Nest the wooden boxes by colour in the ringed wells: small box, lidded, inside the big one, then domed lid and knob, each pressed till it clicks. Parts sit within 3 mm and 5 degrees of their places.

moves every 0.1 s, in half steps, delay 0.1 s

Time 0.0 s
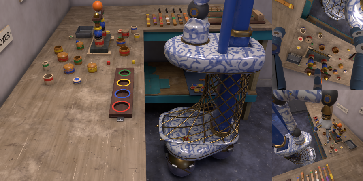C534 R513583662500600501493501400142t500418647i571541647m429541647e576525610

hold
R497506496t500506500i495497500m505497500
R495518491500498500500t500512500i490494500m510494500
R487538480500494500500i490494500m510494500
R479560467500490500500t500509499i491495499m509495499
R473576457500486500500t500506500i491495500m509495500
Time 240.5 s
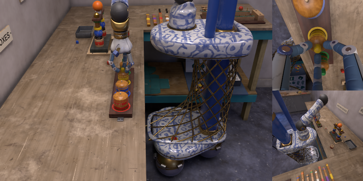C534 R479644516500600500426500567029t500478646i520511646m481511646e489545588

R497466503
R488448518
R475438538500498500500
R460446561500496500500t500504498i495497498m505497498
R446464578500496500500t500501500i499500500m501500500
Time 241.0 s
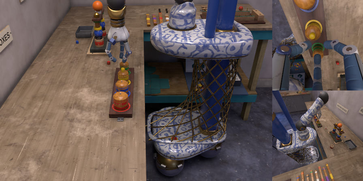C534 R473631524500600500425500566030t500477646i520511646m480511646e491538598

R437480584500496500500t500505499i494497498m506497498
R435492584502494500500t500509497i489494495m511494495e499494559
R430500585502494498500t500499501i502501501m498501501e496500554
R429506583500496500500e493510552
R428510585500496500500
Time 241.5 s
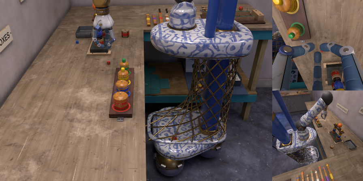C534 R457628546500600500422500562018t500482645i514508644m486508644e491536612

R429512581502496500500t500497501
R430514579502496500500
R429516581500494502500
R433520582500494502500
R435522582
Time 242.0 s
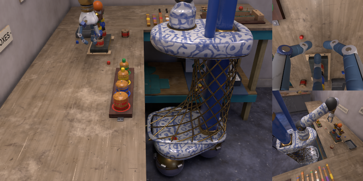C534 R435633571500600500419501558029t500477647i520511646m481511646e488544628

R433522584502496500500
R437522584502494500500
R440526587500496502500
R444526590500496502500
R447526591502494502500
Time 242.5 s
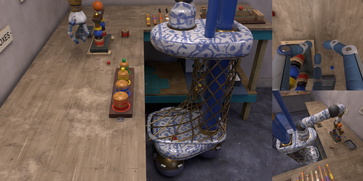C534 R418640596501600500416501555029t500477647i520511646m481511646e484555637

R452528590
R459530595502496500500
R464532599500494500500
R469532598500496502500
R474532599502496502500
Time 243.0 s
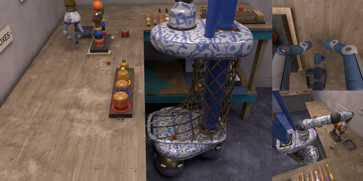C534 R407649623501600499414501551029t500477647i520511646m481511646e483567644

R482532594502496502500
R488530581
R494524558502498500500
R497518532
R499510514
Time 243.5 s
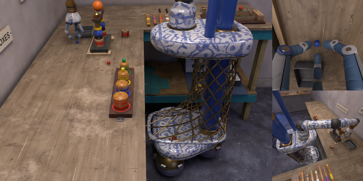C534 R405656642501600500413500549029t500477647i520511646m481511646e483575648

hold
hold
hold
hold
R502510498
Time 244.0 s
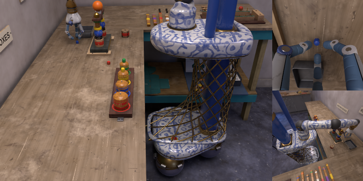C534 R404657642500600500413500549029t500477647i520511646m481511646e483575649

R502522498
R502526498
R500524500
R500518500
R500512500
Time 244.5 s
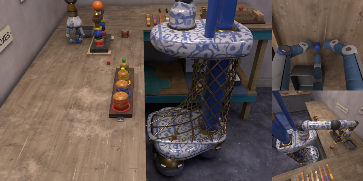C534 R405662642500600501413500549029t500477647i520511646m481511646e483578649

R500506500
hold
hold
Rt500506500i496497500m504497500
Rt500511500i491495500m509495500
Rt500504499i496498499m504498499
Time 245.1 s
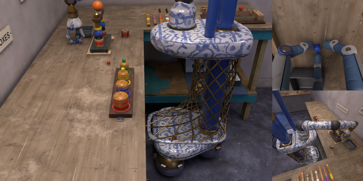C534 R405664642500600500413500549022t500482647i517510647m483509647e482579649

Rt500510495i487493493m513493493
Rt500517490i478488486m522488486
Rt500521489i475485483m525485483
R501492496i477486485
R503480488
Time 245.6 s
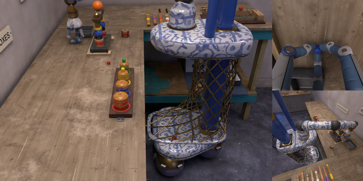C534 R405663642500600500413500549010t500487645i511506644m489507645e483578649

R509466467
R516458438
R520456416i477487484
R527460406e503448478
R530466402e502454474
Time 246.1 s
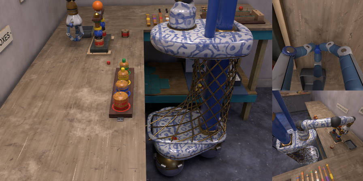C534 R409653624500600501413499549010t500487645i511506645m489507645e484566646

R531470402e502462474
R536472401e502464472
R538474402e501466467
R540476400
R542478403m522485484
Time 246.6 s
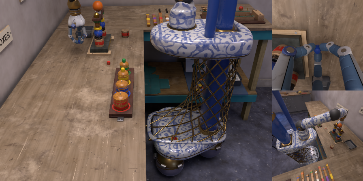C534 R419645596499600501413499549010t500487645i511506645m489507645e484556637

R544480403
R546480403
R547482406
R549482406
R551484407
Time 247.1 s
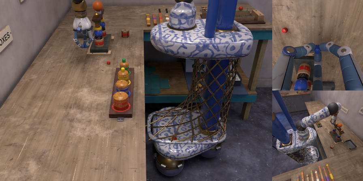C534 R432640569500600501413499549010t500486646i511506645m489507645e484550625

R551484407m521484484
R553486407
R555488408
R554488410
R557488408
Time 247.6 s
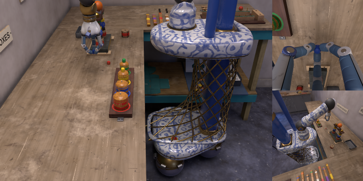C534 R446636543500600501413499549010t500486646i510507645m488505645e484547610

R559490408t500521488i479486485m523487484
R558492410i481483485m523492486
R558494410i481481484m524496486
R558496410t500512493i486487488m520498489
R560498411
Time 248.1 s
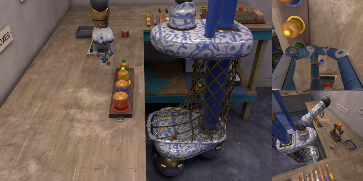C534 R461634520500600501413499549000t500494642i501505640m492495641e485547595

R560502413t500494504i510501506m498511506
R555508418t500498501i505498503m503508502
R551516423t500507497i495492496m514502495
R539520441t500499500i502499501m503504500
R521516470t500501500i499498500m504500499
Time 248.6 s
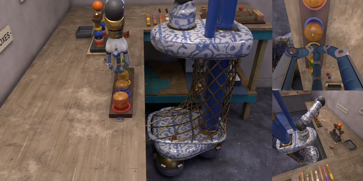C534 R477638496500600501413499549000t500492644i505504644m492502644e490554573

Rt500496502i505502503m498503502
Rm498503502
R500500500500500500500
hold
hold
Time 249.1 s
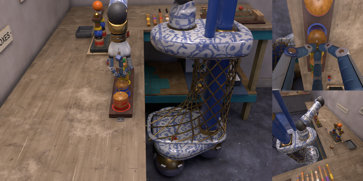C534 R478639495500600501413499549006t500489646i509506646m490505646e490554572

hold
hold
hold
hold
hold
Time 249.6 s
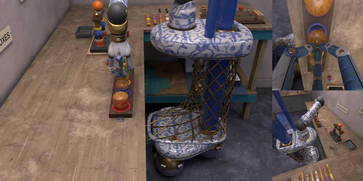C534 R477639495500600501413499549007t500488646i509506646m490506646e490554572

hold
hold
hold
R498490508500504500500t500498500i502501500m498501500
R496480520500508500500t500492500i507504500m493504500
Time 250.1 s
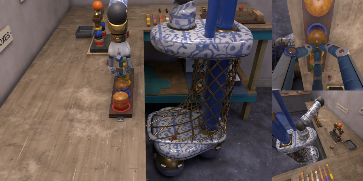C534 R477638495500600501413499550008t500488646i510506646m490506646e490553572

R488482545500516500500t500489500i510505500m491506500
R484490566500524500500m492505500
R479498577500530500500
R478504583500534498500
R478510583500532498500
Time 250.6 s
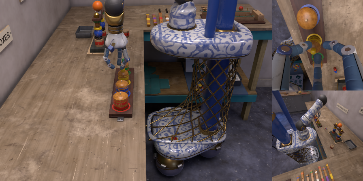C534 R473636511499600500425499567029t500477646i519511646m481511646e489546584

R478514583500532500500
R480516584500534500500
R479518586502534498500
R478520583502532498500
R476522583500532500500
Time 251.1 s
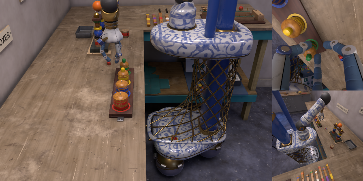C534 R467641536500600500453500588030t500477646i519511646m481512646e490538604

R478524583500532500500
R477526585500534500500
R478530583500534500500
R480534582502532500500
R481538576502530500500
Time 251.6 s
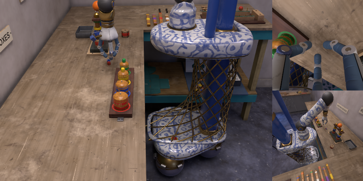C534 R461649560500600500483500599030t500477646i519511646m480512646e491536616

R482536562500524500500
R489532541500516500500
R496524520500508500500
R498512508
hold
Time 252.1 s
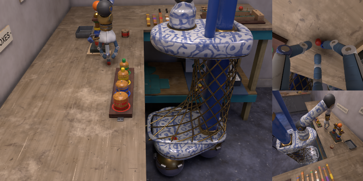C534 R458657570500600499497501600030t500477646i519511646m480512646e490538620

hold
hold
R500512498500494500500
R501524496500490500500
R499528496500492500500
R500526500
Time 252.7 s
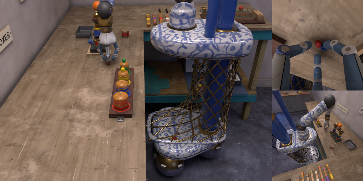C534 R458660569500600500492500600030t500477646i519511646m480512646e488541619

R500518500
R500512500
hold
hold
Rt500502500i498499500m502499500
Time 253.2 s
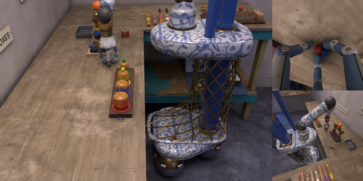C534 R458664569500600500491500600029t500477646i519511646m481511646e487543619

Rt500508500i493496500m506496500
Rt500507500i495497500m505497500
Rt500505498i493496497m507496497
Rt500512494i484491491m517490491
Rt500519490i476486484m524486484
Rt500519491i477487485m523487485
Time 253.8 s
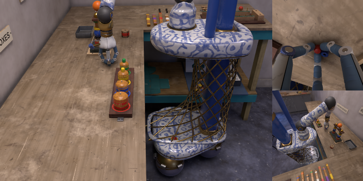C534 R458664569500600500491500600013t500485645i512507644m488507645e487543619

R500496498t500518490
R501490496
R502478492
R501470488t500517490
R500480490
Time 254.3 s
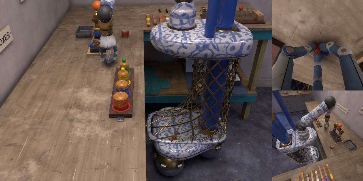C534 R458661568500600500491500600011t500487645i511506644m488507645e488542619

R501494496
hold
hold
R502486490
R505474477
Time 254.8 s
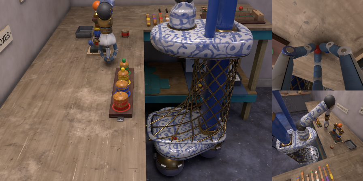C534 R459658567500600500491500600011t500487645i511506644m488507645e488541619

R511464449
R517460422
R519462404e503494437
R522466400
R523470396
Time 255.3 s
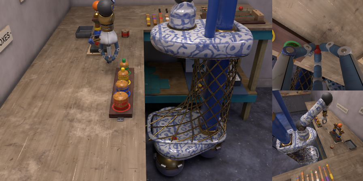C534 R462648547500600500491500600011t500487645i511506644m488507645e490538609

R523472396
R521474394500500500500
R523478396
R523480394
R523482394i478488485m522486484
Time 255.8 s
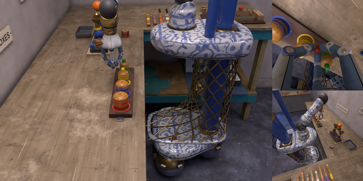C534 R468641518500600500491500600011t500487645i511506644m488507645e490542590

R521484394
R521486394
R523490393
R523492393
R520498398
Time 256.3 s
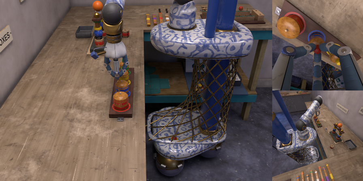C534 R474638489500600501492499600010t500487645i511506644m488507645e494553567

R517506412
R511514441
R505516468
R501510488
hold
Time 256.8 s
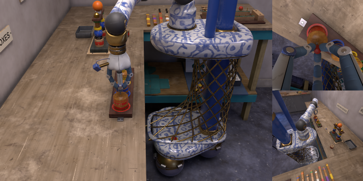C534 R478640471500600501492499600010t500487645i511506644m488507645e504568548

hold
hold
hold
R498506500
R498514500
R498514500
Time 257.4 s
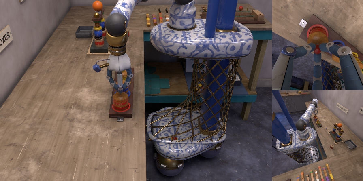C534 R478641471500600500492500600010t500487645i511506644m488507645e504569547

R500512502
R500510502
R500508500
hold
hold
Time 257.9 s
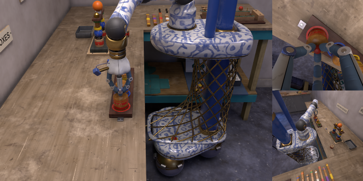C534 R477644471500600500492500600010t500487645i511506644m488507645e503570547

Rt500513493i483491490m517489489
Rt500505498i494497497m506496497
Rt500499500i501500500m499500500
Rt500499500i501500500m499501500
Rt500498500i501501500m499501500
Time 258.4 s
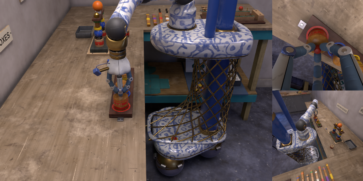C534 R477644471500600500492500600014t500485645i512507645m487507645e503570547

Rt500498500i501501500m499501500
Rt500496500i503502500m497502500
hold
Rt500497500i503502500
Rt500497501i504502501m497501501
R500498500t500497501m497502501
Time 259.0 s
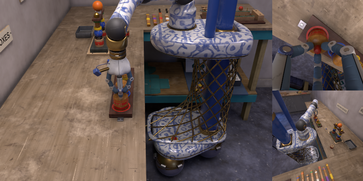C534 R477644471500600500492500600022t500480645i516509645m483510645e503570547

R500488500i503502501
R500476500m498501501
R502472502
R501476504t500499500
R499486504
